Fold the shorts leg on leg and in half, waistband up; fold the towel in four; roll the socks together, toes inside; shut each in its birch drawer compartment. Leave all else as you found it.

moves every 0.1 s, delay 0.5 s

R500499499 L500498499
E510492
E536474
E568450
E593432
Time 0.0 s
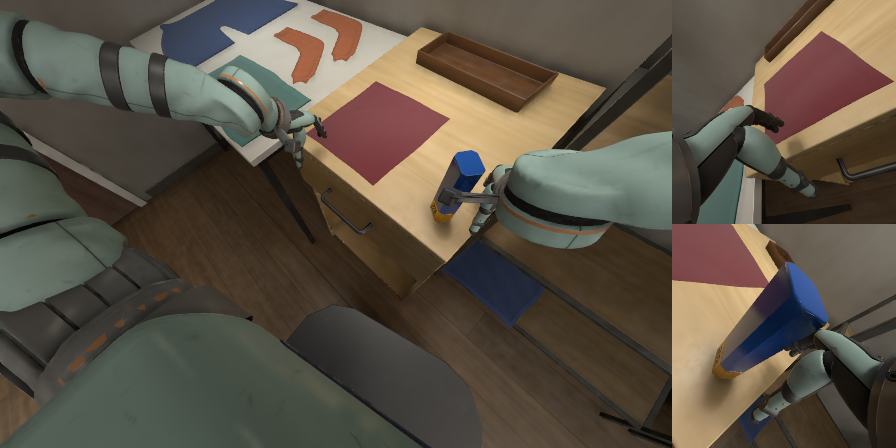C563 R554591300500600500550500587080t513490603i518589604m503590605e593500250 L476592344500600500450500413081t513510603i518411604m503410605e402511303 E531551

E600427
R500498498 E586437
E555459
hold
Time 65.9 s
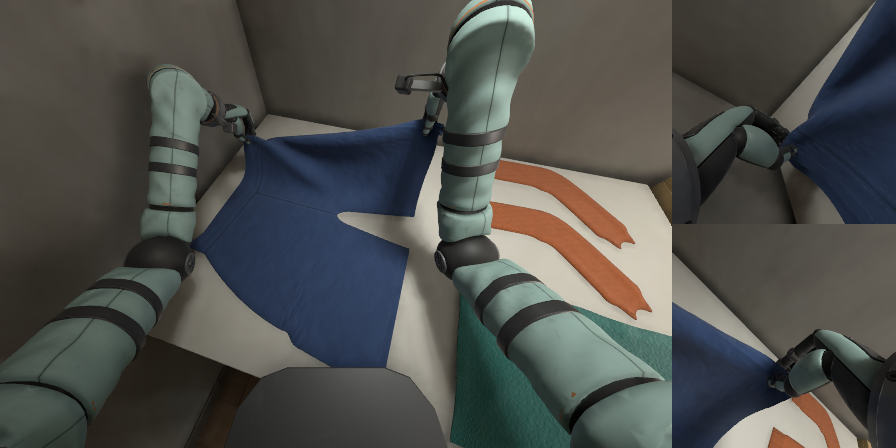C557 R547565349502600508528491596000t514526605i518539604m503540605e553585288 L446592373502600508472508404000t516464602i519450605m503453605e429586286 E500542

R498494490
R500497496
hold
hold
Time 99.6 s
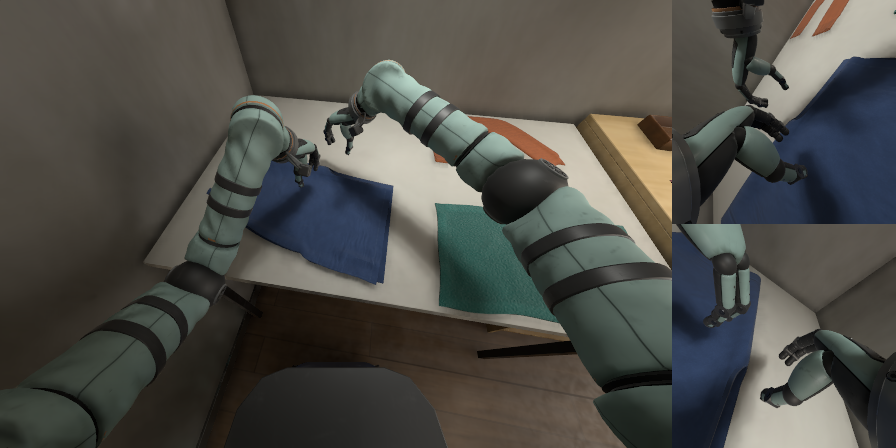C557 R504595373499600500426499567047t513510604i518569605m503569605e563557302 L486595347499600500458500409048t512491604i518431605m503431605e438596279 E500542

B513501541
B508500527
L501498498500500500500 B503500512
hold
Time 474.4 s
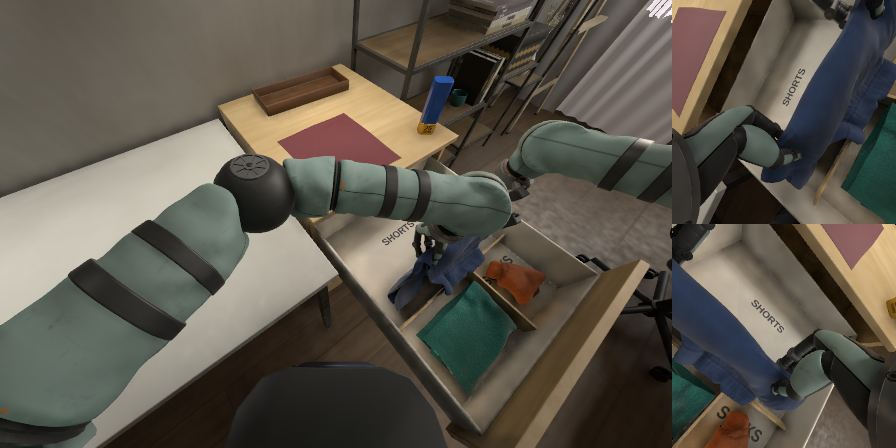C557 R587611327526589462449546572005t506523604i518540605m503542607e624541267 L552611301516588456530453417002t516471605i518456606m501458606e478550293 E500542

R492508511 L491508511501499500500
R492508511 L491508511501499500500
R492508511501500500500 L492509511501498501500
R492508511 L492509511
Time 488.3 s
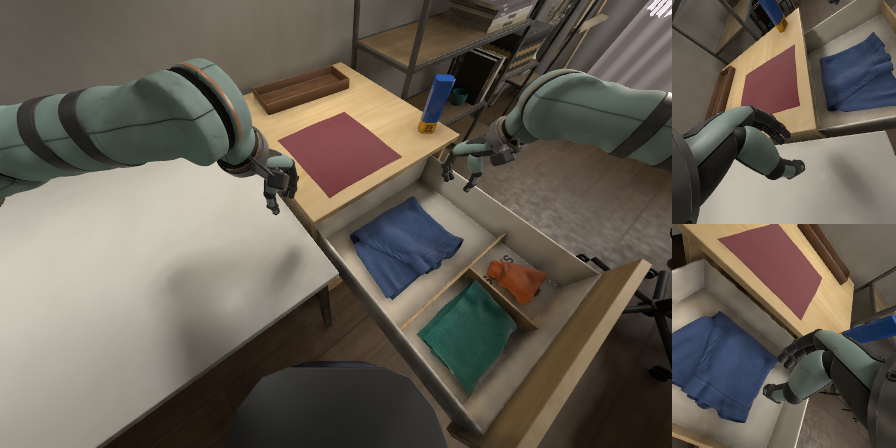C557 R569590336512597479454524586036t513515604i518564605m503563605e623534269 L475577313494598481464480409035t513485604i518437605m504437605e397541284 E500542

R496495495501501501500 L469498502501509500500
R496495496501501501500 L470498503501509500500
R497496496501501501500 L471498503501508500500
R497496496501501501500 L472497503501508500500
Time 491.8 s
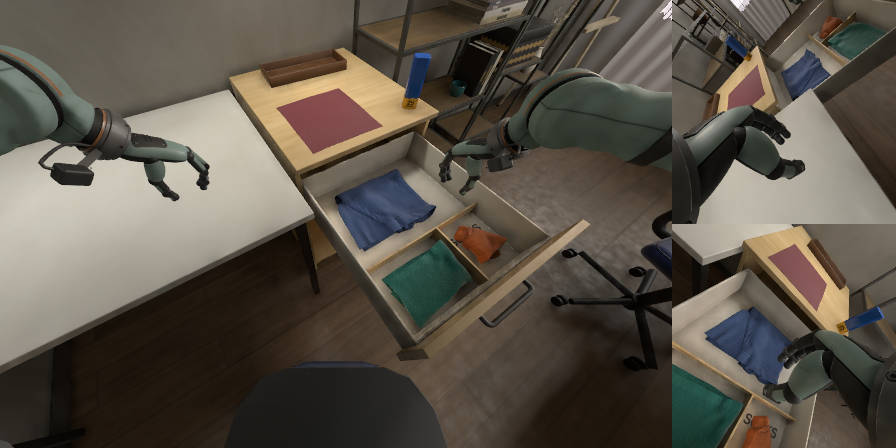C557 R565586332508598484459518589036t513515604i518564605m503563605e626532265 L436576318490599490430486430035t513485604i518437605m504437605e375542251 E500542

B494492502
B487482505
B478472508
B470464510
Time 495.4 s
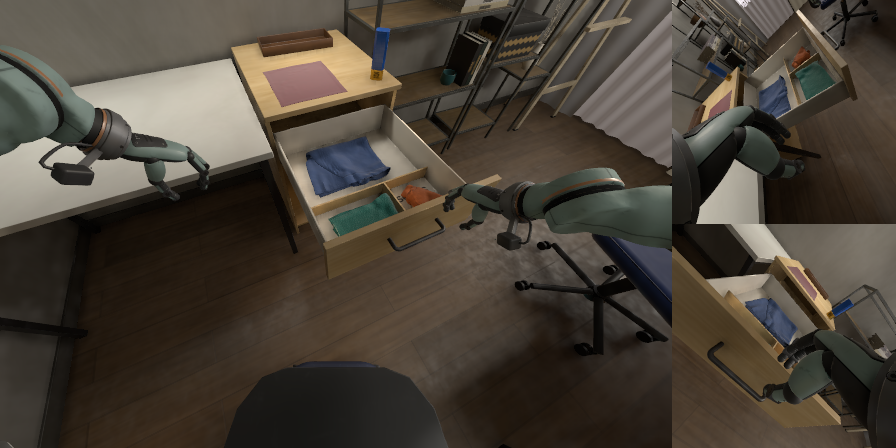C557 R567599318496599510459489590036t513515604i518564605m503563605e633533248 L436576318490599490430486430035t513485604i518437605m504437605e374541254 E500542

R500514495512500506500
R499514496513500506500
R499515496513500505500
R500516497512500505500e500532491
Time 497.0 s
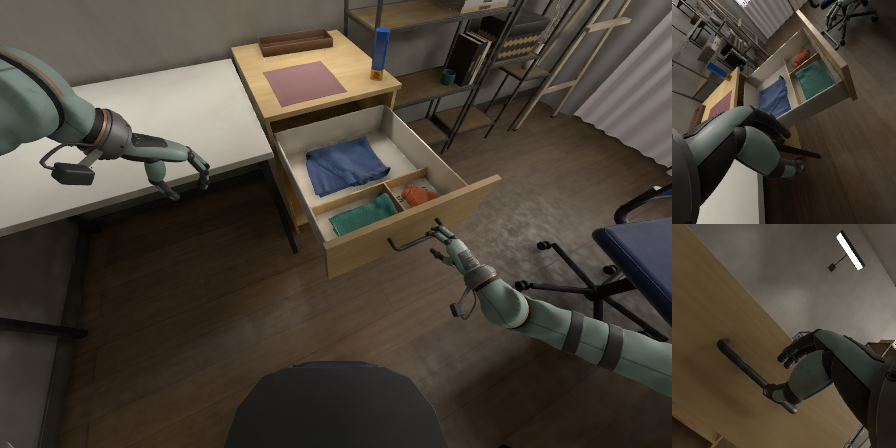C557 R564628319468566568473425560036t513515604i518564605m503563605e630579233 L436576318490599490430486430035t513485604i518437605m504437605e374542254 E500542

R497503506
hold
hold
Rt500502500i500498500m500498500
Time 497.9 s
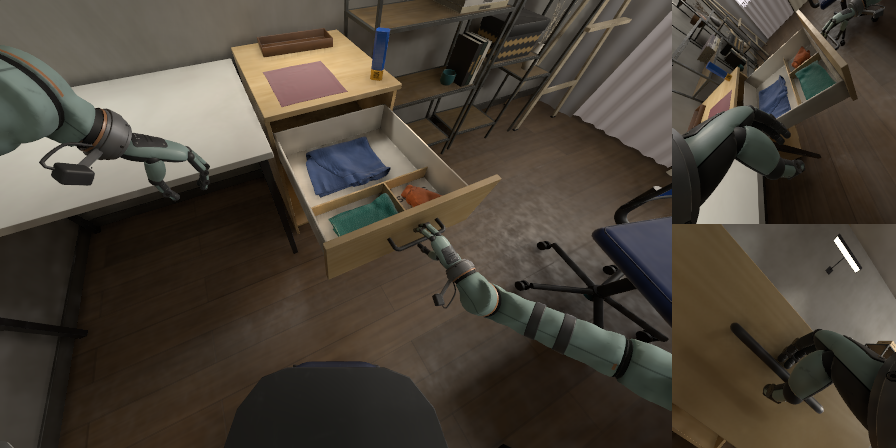C557 R560635325468564569473423558035t513515604i518563605m503563605e626586237 L436576318490599490430486430035t513485604i518437605m504437605e374541254 E500542

Rt500504500i500496500m500495500
Rt500504500i500496500m500495500
Rt500504500i500496500m500495500
Rt500504500i500496500m500495500
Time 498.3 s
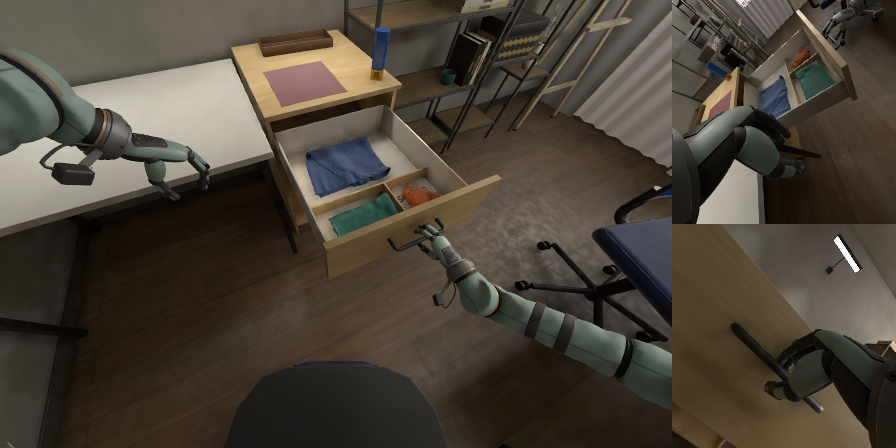C557 R560635325468564569473424558025t513520604i517558605m503557605e626586237 L436576318490599490430486430035t513485604i518437605m504437605e374541254 E500542

Rt500504500i500495500m500495500
Rt500504500i500495500m500495500
Rt500504500i500495500m500495500
Rt500504500i500495500m500495500
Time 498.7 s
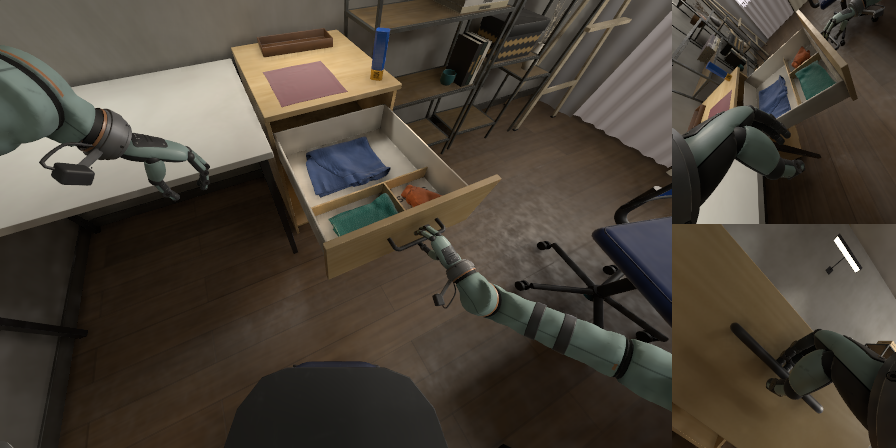C557 R560635325468564569473424558015t513524604i517553605m503551605e626586237 L436576318490599490430486430035t513485604i518437605m504437605e374542254 E500542

Rt500505500i500495500
Rt500501500m500499500
Rt500508497i500496498m500498499
Rt502518492i499490495m501495497
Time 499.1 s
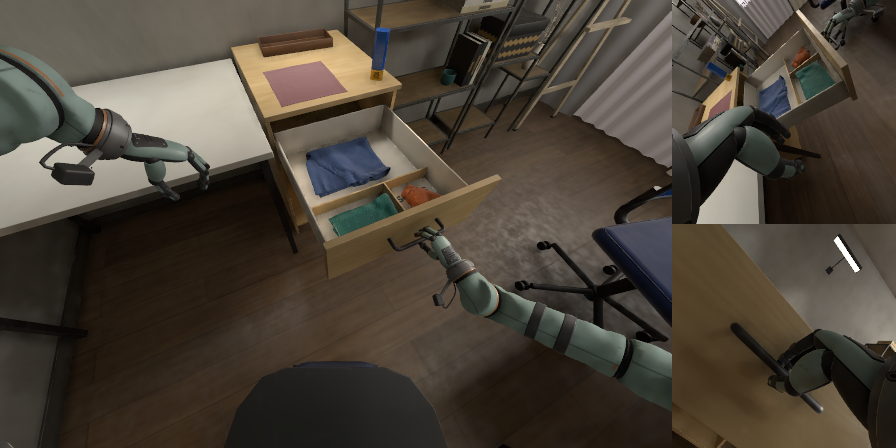C557 R560635325468564569473424558005t513529604i517548605m503545605e626586237 L436576318490599490430486430035t513485604i518437605m504437605e374542254 E500542

Rt503528486i499484491m501492495
Rt503527486i499484491
Rt503526486m500493496
R500496499m500494497
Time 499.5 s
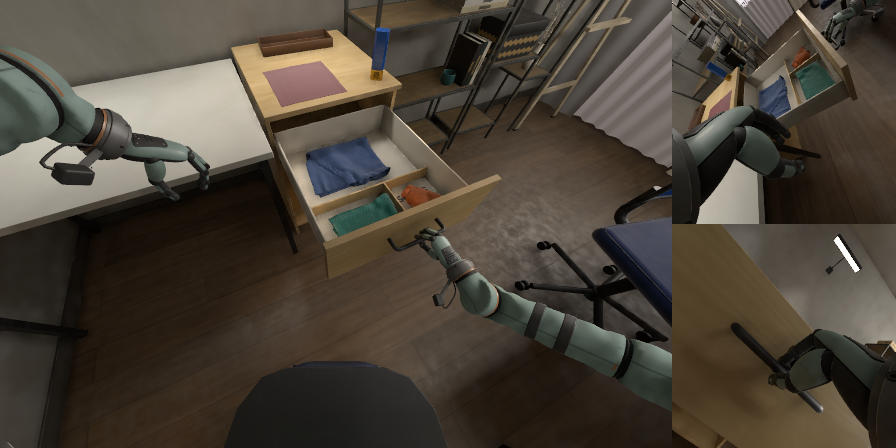C557 R560635325468564569473424558000t513530605i518544605m503542605e626586237 L436576318490599490430486430035t513485604i518437605m504437605e374541254 E500542

hold
Rm501496497 B502501500
B504502500
B505502500
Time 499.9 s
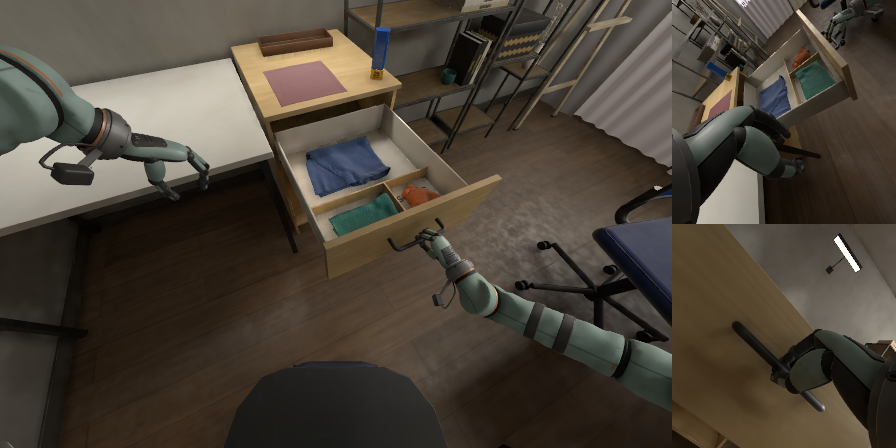C557 R560635325468564569473424559000t513534603i517541604m504539603e625586237 L436576318490599490430486430035t513485604i518437605m504437605e374541254 E500542

Ri499487493m501497498 B506502500
Rt504527487m501496499 B507503500
Rt504527486i499487493 B508504500
Rm501497498 B508504500
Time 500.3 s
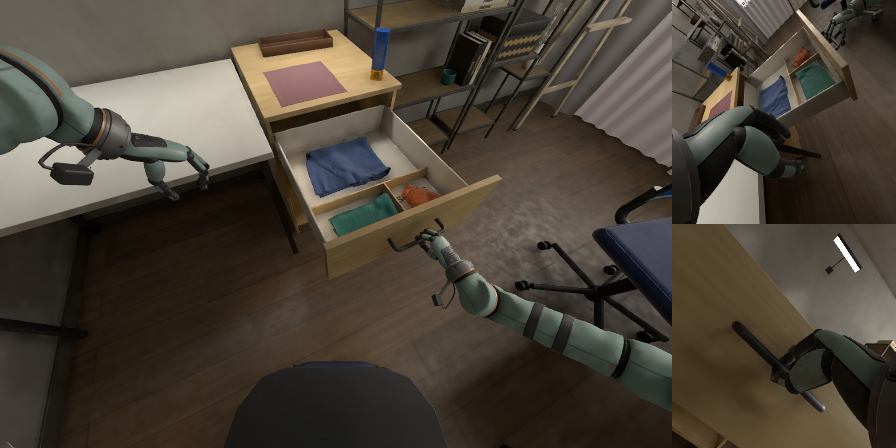C557 R560635325468564569473423558000t513534603i517540603m503537602e625587237 L436576318490599490430486430035t513485604i518437605m504437605e374541254 E500542

Rm501497498 B509504501
B509504501
B509505500
B509505500
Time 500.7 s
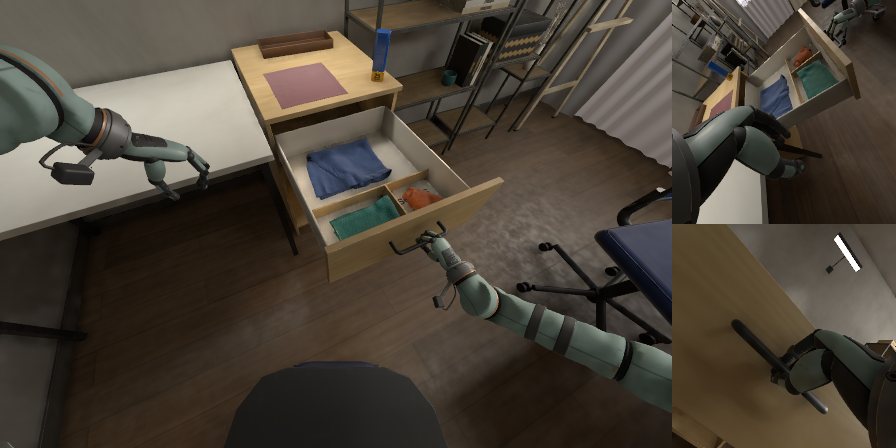C557 R560635325468564569473423558000t512533603i518538602m503536602e625586237 L436575318490599490430486430035t513485604i518437605m504437605e373542255 E500542

Rt504525488i499490495m501498499 B509504500
Rt503518493i500496498m500501500 B508503500
Rt501510497i500502501m500503502 B508503500
Rt500503499i501507502m499505502 B507503500
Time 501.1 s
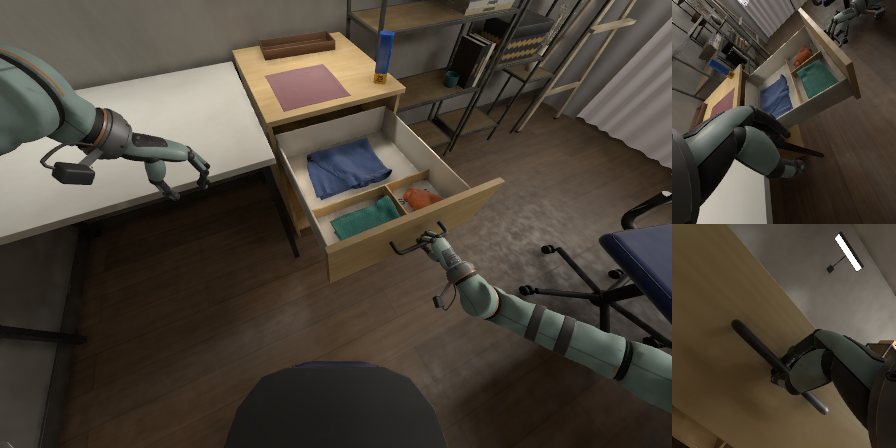C557 R560636325468564569473423558000t512532603i517538602m503536602e625586237 L436576318490599490430486430035t513485604i518437605m504437605e374542254 E500542

Rt501509498i500503501m500504502 B505503500
Rt502522492i499494497m500501500 B504502500
Rt504534485i499488493m500498499 B503501500
Rt504535484i499488493
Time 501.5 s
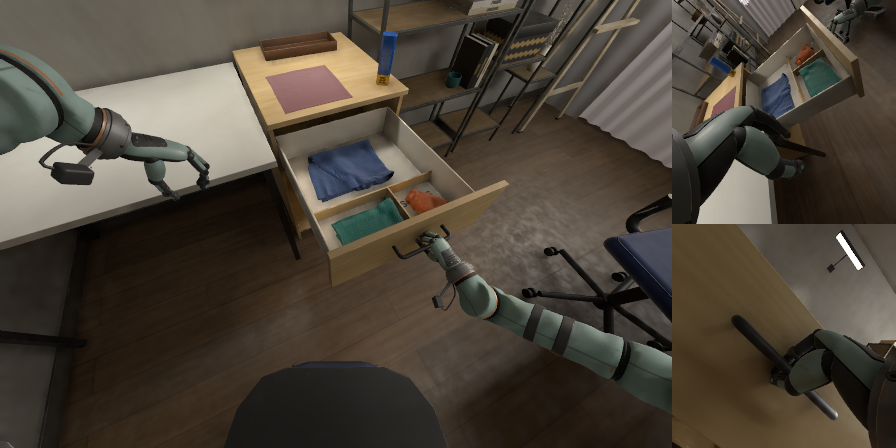C557 R560636324467564570474423558000t512530604i518538603m504536602e625587236 L436576318490599490430486430035t513485604i518437605m504437605e373541254 E500542

Rt504532485 B501501500
Rt505531486
B501501500
B502501500
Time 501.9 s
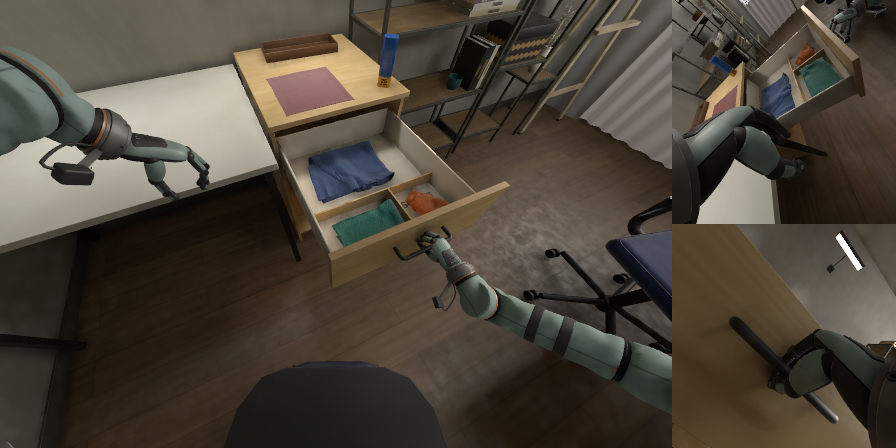C557 R561636324467563570474423558000t512528604i517536601m504535601e625587236 L436576318490599490430486430035t513485604i518437605m504437605e374541254 E500542

B503501500
B504501500
B505502500
B505503500
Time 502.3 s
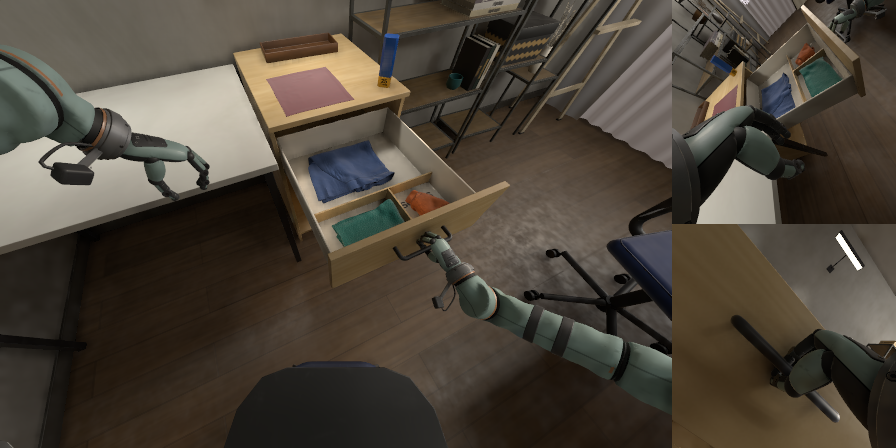C557 R560636324467563570474423558000t512529603i517535601m504534601e625587236 L436576318490599490430486430035t513485604i518437605m504437605e373541254 E500542

B505503500
B506503500
B507503500
B508503500
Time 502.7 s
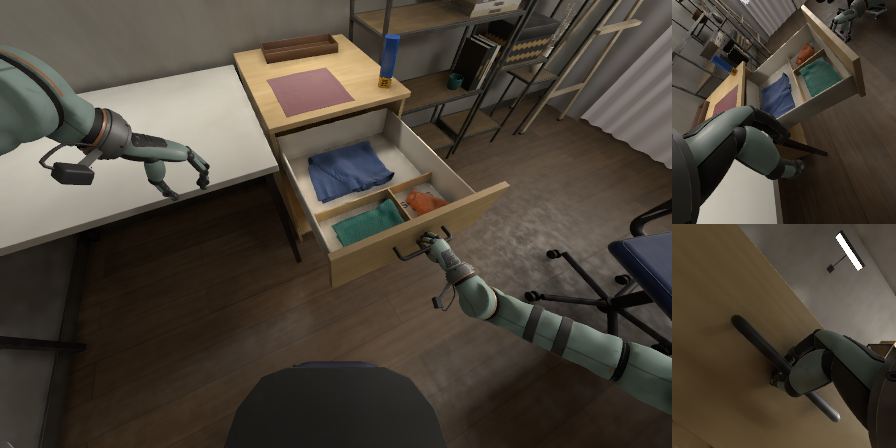C557 R560636324467563570474422557000t512530603i517535601m504534601e624587237 L435576318490599490430486430035t513485604i518437605m504437605e373542254 E500542

B508503500
B508504500
B509504500
B509504500
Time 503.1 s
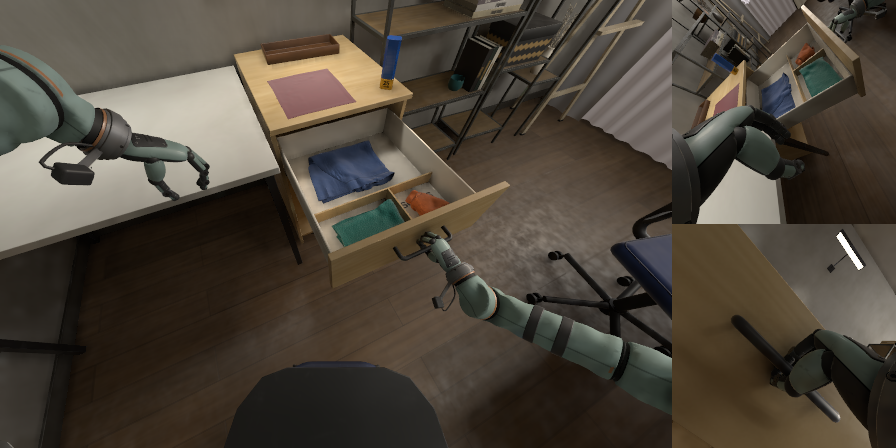C557 R560636324467563570474422557000t512530603i517535601m504534601e624587237 L436576318490599490430486430035t513485604i518437605m504437605e373541254 E500542

B509504500
B509505500
B510505500
B510504500
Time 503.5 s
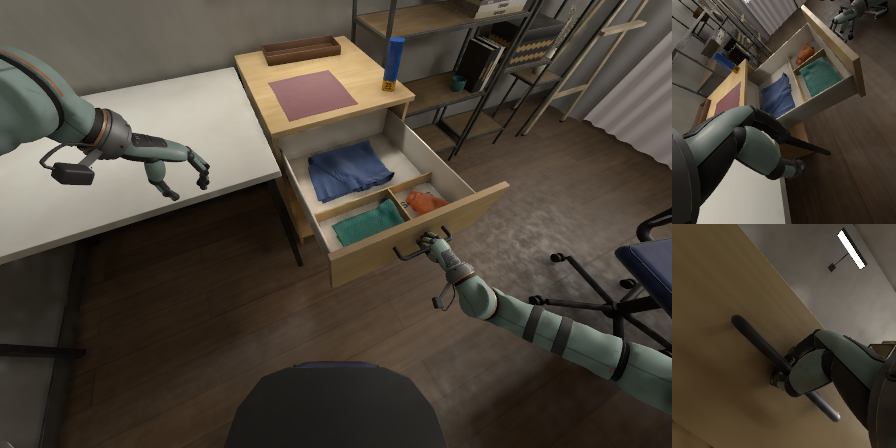C557 R560636324467563570474422557000t512530603i517535601m504534601e624587237 L436576318490599490430486430035t513485604i518437605m504437605e373541254 E500542

B510504500
B509505500
B509505500
B510504500
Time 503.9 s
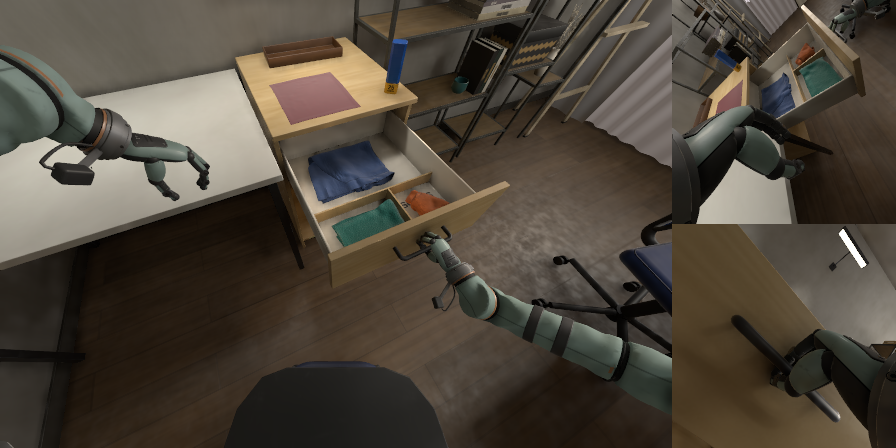C557 R560636324467563570474422557000t512530603i517535601m504534601e624587237 L436576318490599490430486430035t513485604i518437605m504437605e373541254 E500542

B510504500
B509504500
B508504500
B508504500
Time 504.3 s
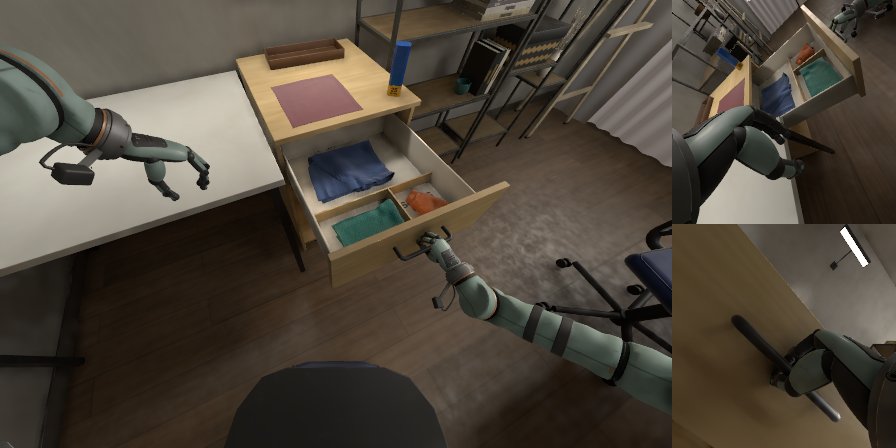C557 R560636324467563570474422557000t512530603i517535601m504534601e624587236 L436576318490599490430486430035t513485604i518437605m504437605e373541254 E500542

B508503500
B507503500
B506503500
B506503500
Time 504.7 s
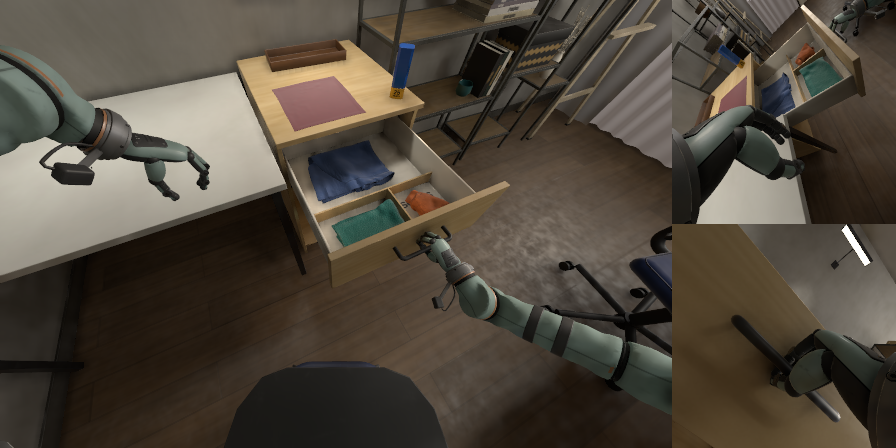C557 R560636324467563570474423557000t512530603i517535601m504534601e625587236 L436576318490599490430486430035t513485604i518437605m504437605e373541254 E500542

B506503500
B505502500
B504502500
B503502500
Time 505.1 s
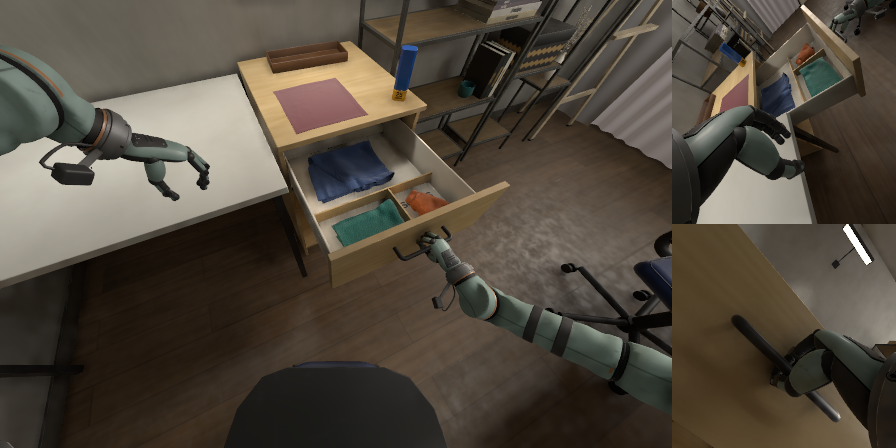C557 R560636324467563570474423557000t512530603i517535601m504534601e624587236 L436576318490599490430486430035t513485604i518437605m504437605e373541254 E500542

B503501500
hold
B501501500
hold
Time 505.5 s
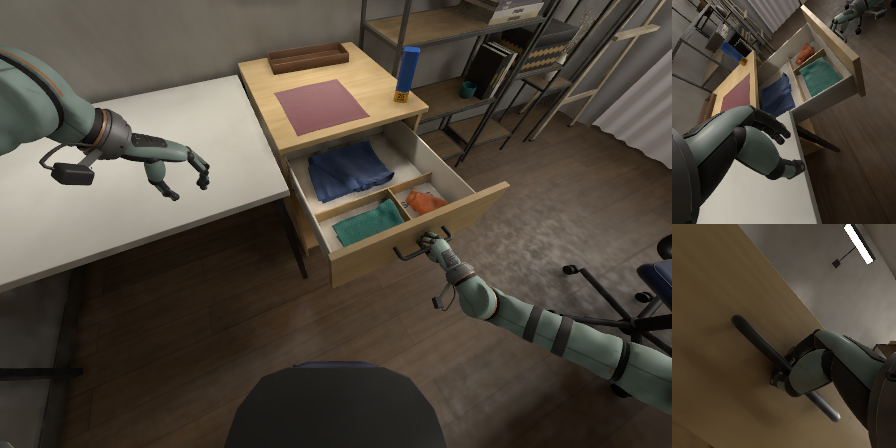C557 R560636324467563570474423557000t512530603i517535601m504534601e624587236 L436576318490599490430486430035t513485604i518437605m504437605e373541254 E500542

hold
B501500500
B502500500
B503501500
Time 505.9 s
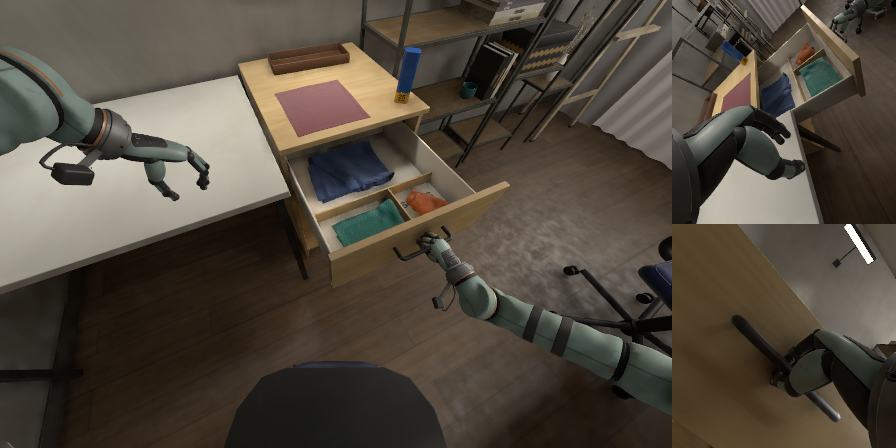C557 R560636324467563570474422557000t512530603i517535601m504534601e624587236 L436576318490599490430486430035t513485604i518437605m504437605e373541254 E500542

B503502500
B504502500
B505502500
B505502500
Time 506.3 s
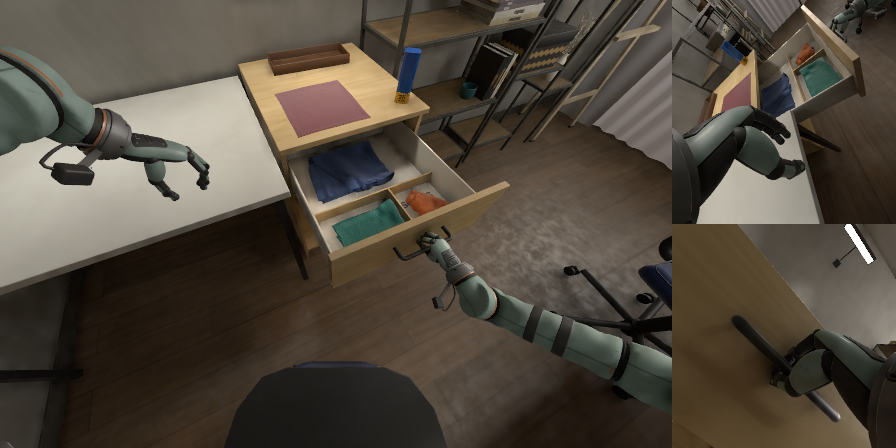C557 R560636324467563570474422557000t512530603i517535601m504534601e624587237 L436576318490599490430486430035t513485604i518437605m504437605e373541254 E500542

B505503500
B506503500
B507503500
B508503500
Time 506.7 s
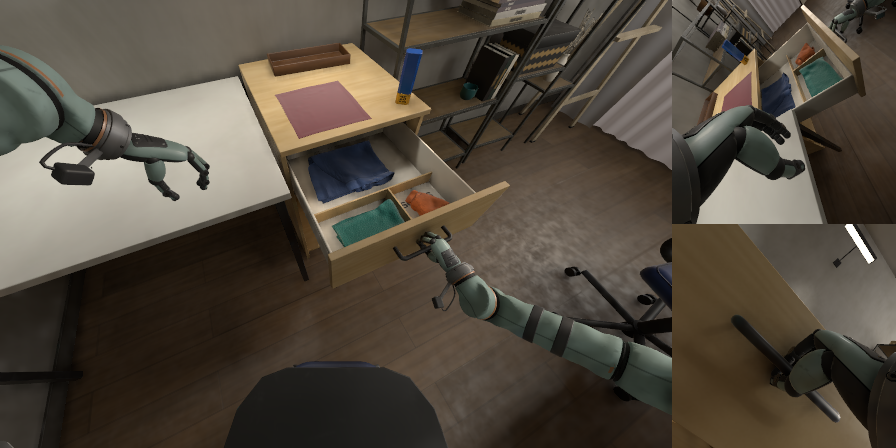C557 R560636324467563570474422557000t512530603i517535601m504534601e624587237 L436576318490599490430486430035t513485604i518437605m504437605e373542254 E500542

B508504500
B508504500
B508504500
B509504500
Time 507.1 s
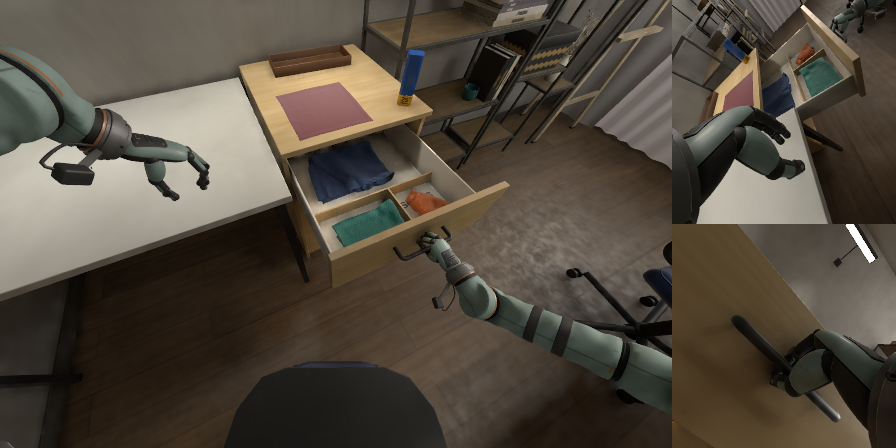C557 R560636324467563570474422557000t512530603i517535601m504534601e624587237 L436576318490599490430486430035t513485604i518437605m504437605e373542254 E500542

B509504500
B509504500
B510504500
B510505500
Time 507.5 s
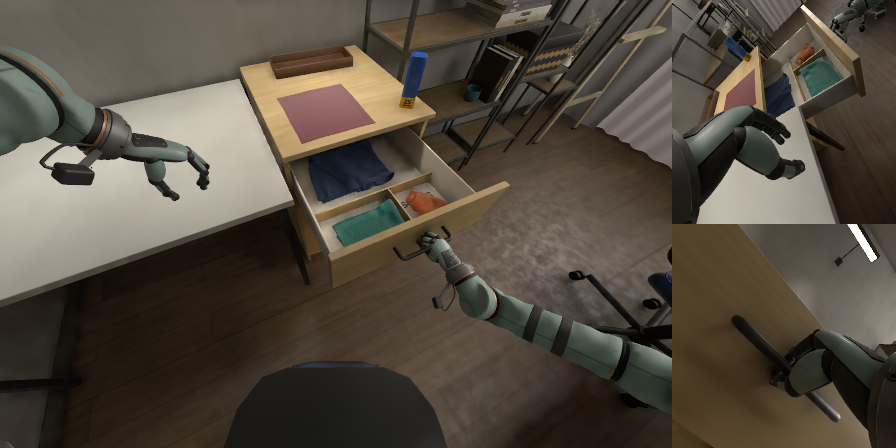C557 R560636324467563570474422557000t512530603i517535601m504534601e624587236 L436576318490599490430486430035t513485604i518437605m504437605e373541254 E500542

B510505500
B510504500
B510504500
B509505500
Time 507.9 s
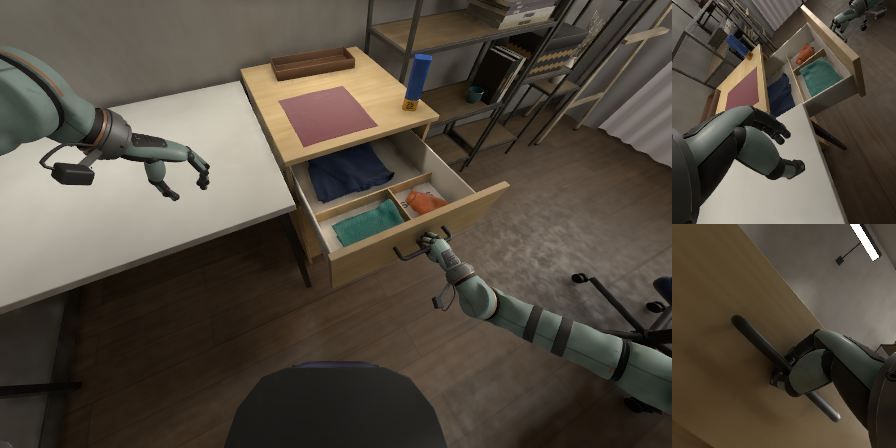C557 R560636324467563570474422557000t512530603i517535601m504534601e624587237 L436576318490599490430486430035t513485604i518437605m504437605e373542254 E500542

B509505500
B509504500
B509504500
B509504500
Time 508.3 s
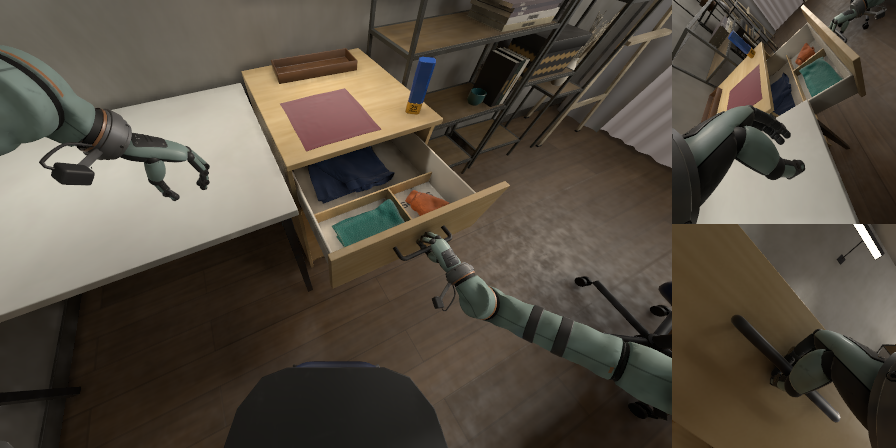C557 R560636324467563570474422557000t512530603i517535601m504534601e624587236 L436576318490599490430486430035t513485604i518437605m504437605e373541254 E500542

B509504500
B508504500
B507503500
B507503500
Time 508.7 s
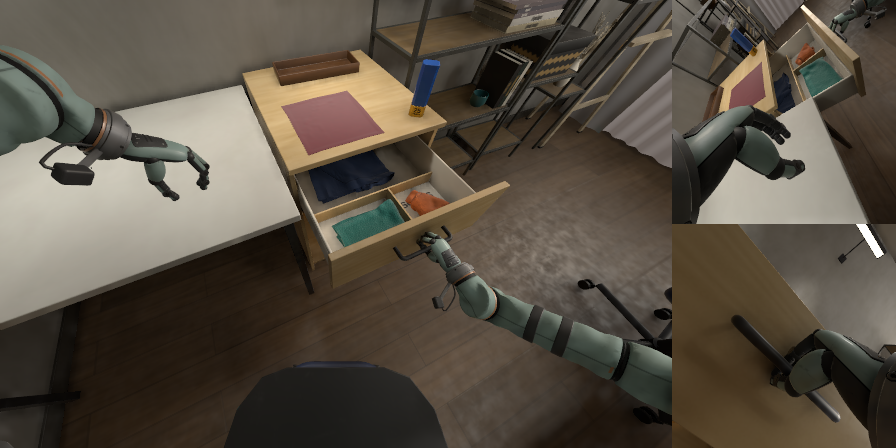C557 R560636324467563570474422557000t511530603i517535601m504534601e624587236 L436576318490599490430486430035t513485604i518437605m504437605e373541254 E500542

B507503500
B506503500
B506503500
B505502500
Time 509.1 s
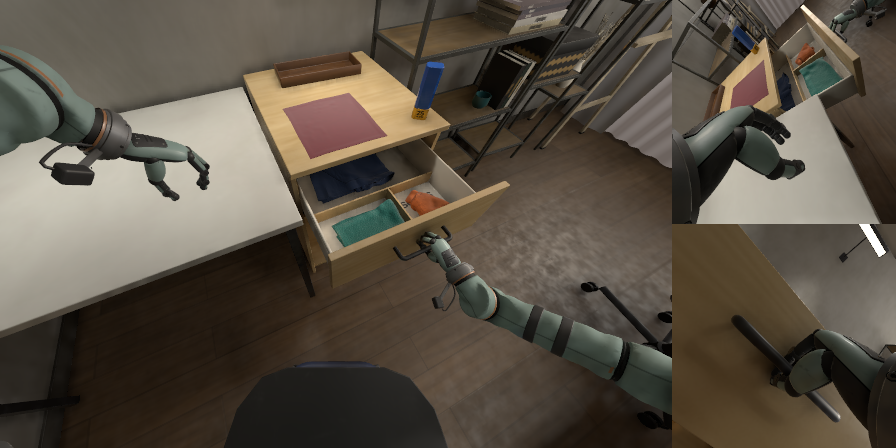C557 R560636324467563570474423557000t511530603i517535601m504534601e625587236 L436576318490599490430486430035t513485604i518437605m504437605e374541254 E500542

B504502500
B504502500
B503501500
B502501501
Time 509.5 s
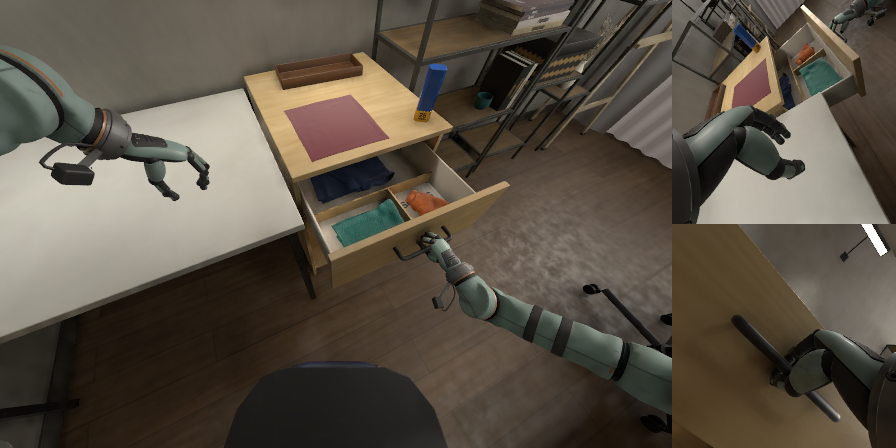C557 R560636324467563570474422557000t511530603i517535601m504534601e624587236 L436576318490599490430486430035t513485604i518437605m504437605e373541254 E500542

hold
B501501500
hold
hold
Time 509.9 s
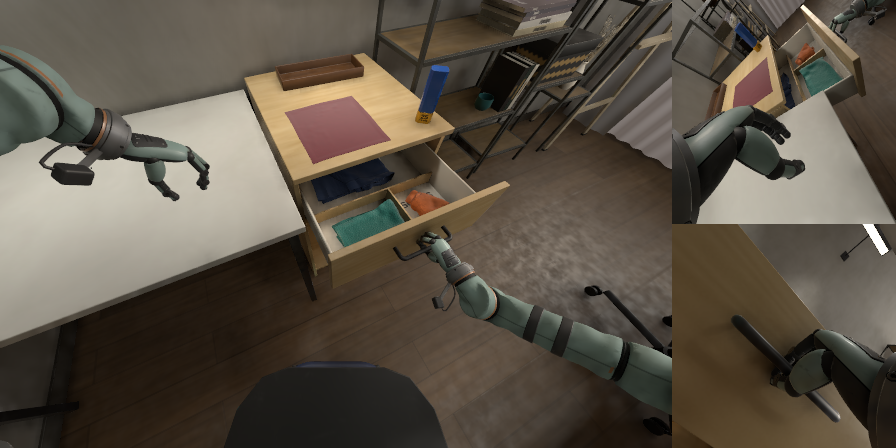C557 R560636324467563570474422557000t511530603i517535601m504534601e625587236 L436576318490599490430486430035t513485604i518437605m504437605e374541254 E500542

hold
hold
R496498505500500500500
R493498511499500499500
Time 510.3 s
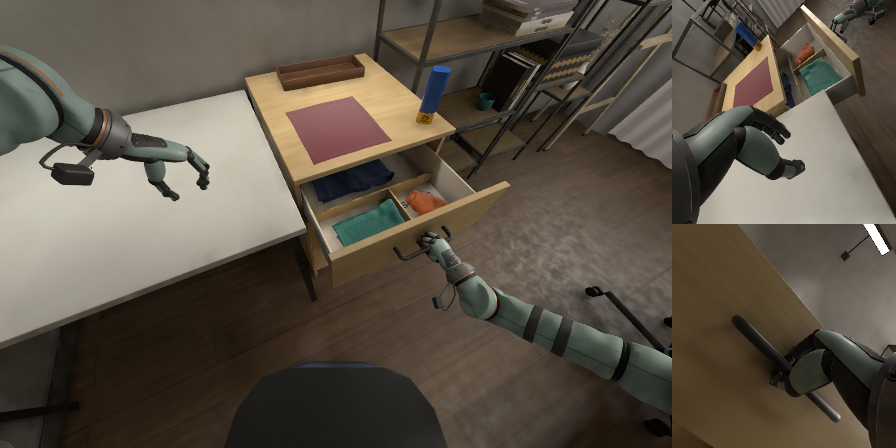C557 R560636324467563570474422557000t511530603i517535601m504534601e624587236 L435576318490599490430486430035t513485604i518437605m504437605e373541254 E500542

R491497516
R490497519
R489497520497500499500i500490495
R489496520
R489496520497500499500
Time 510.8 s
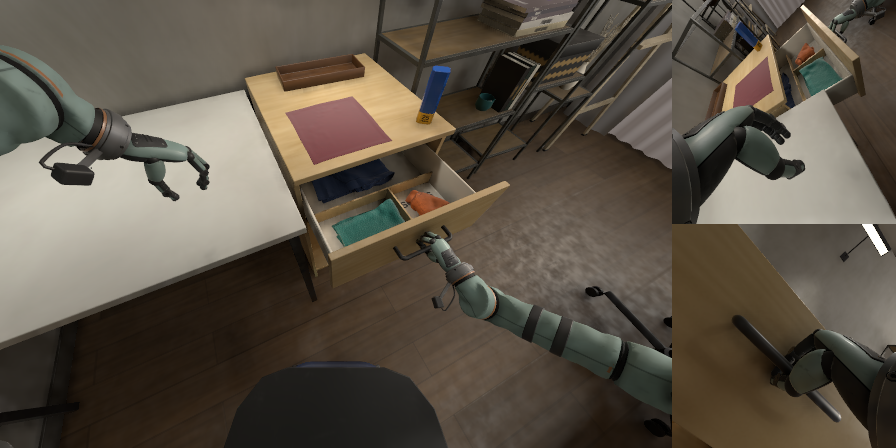C557 R560637325467562571474421556000t512531603i517536601m504534601e623588238 L436576318490599490430486430035t513485604i518437605m504437605e373542254 E500542

R489496520497500498500t505529486
R488497521
R488497522497500499500
R488497523i500489493
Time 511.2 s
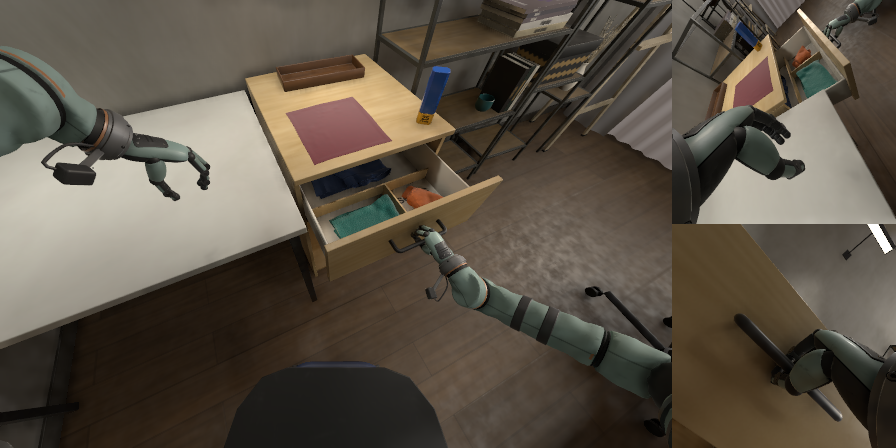C557 R557637332467564570474423558000t512532603i517536602m504534601e621591242 L436576319490599490430486430035t513485604i518437605m504437605e374542255 E500542

R488496523497500499500m500498499
R488497523497500498500e489499522
R487497523t505530485
R487496523498499499500
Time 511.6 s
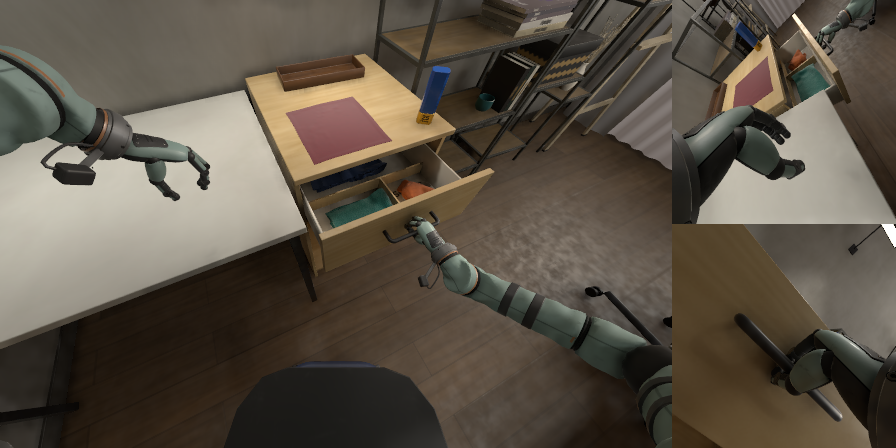C557 R554637340468565569473424559000t511532603i516536602m504534601e617593248 L436576319490599490430486430035t513485604i518437605m504437605e374542255 E500542

R487497523497499499500i499490494
R487497522497500498500
R488497522
R488497521498500499500
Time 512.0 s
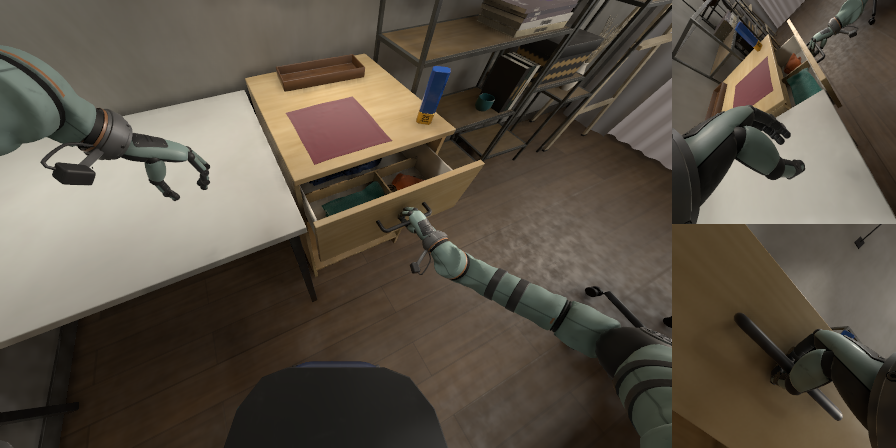C557 R550637348469567568472426561000t512531604i517536602m504532601e612594255 L436576318490599490430486430035t513485604i518437605m504437605e374542254 E500542

R488497521497500499500
R488497520
R489497519
R489497519497500499500e485494519
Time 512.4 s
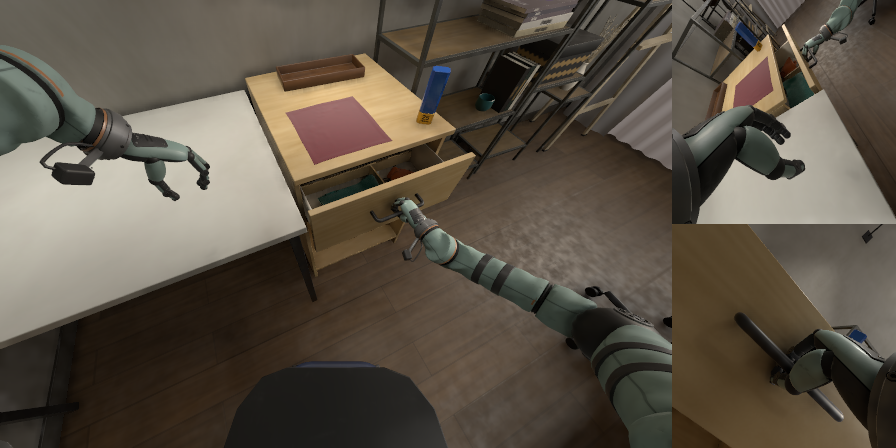C557 R546638356470569566471427562000t512531604i517536602m504532601e607594261 L436576318490599490430486430035t513485604i518437605m504437605e374542254 E500542

R489497519
R489497518498500498500
R490497516498500498500
R492497511
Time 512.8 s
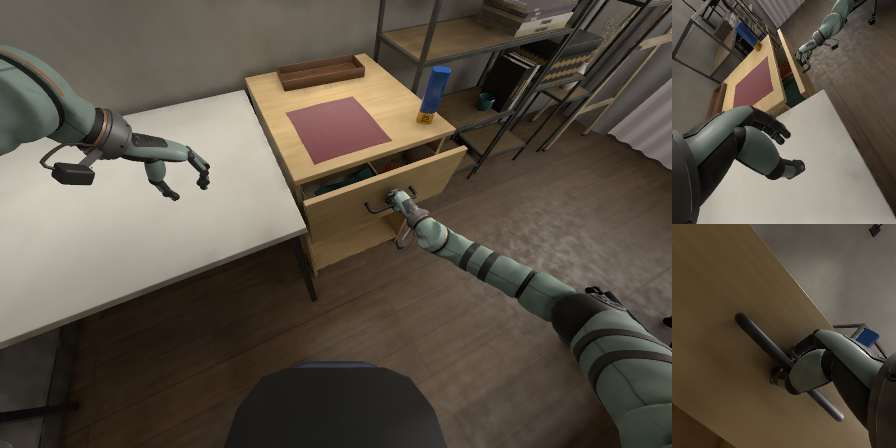C557 R543638364470570565471428563000t512531604i517536602m504533601e601595266 L436576318490599490430486430035t513485604i518437605m504437605e374542254 E500542

R495497506
R496497504
hold
hold
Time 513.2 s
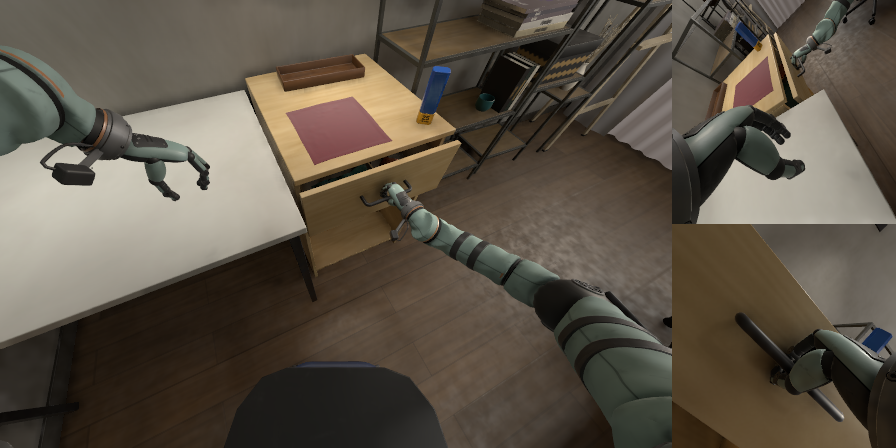C557 R540638370470571564470429564000t512531604i517536602m504533601e596593272 L436576318490599490430486430035t513485604i518437605m504437605e374542254 E500542

R495497505
R494497507
R494497508
R494497507
R494497507
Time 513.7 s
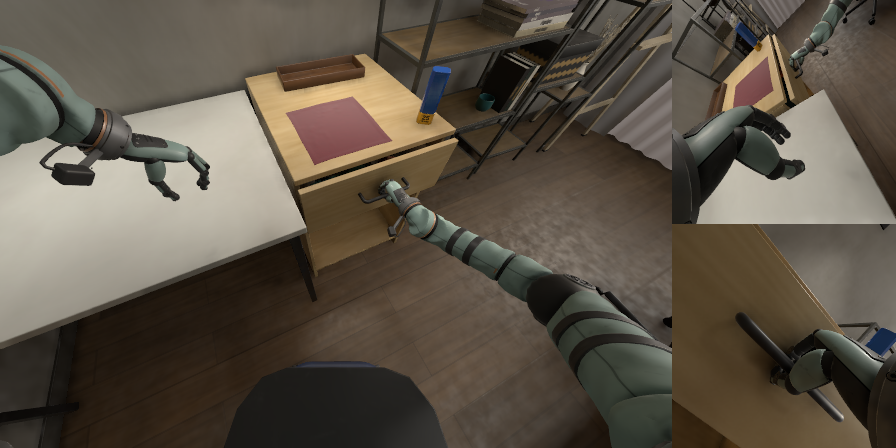C557 R539638371471571564470430564000t512531604i517536602m504533601e596593273 L436576318490599490430486430035t513485604i518437605m504437605e374542254 E500542

R494497507
R494497508
R494497508
R494498507
